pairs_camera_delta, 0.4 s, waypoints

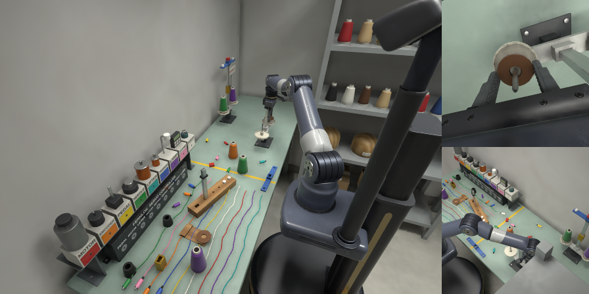R 299 -190 1479, 3 82 57, -39 53 -75, 57. Base. Camera 830, -2 -82 -57

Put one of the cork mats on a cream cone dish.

position x=+1 y=+8 z=+5 rotation rx=+0.1 ry=+0.0 rz=+0.0 grip=-7 | base forward=+0 left=-1 turn_left=+0.0
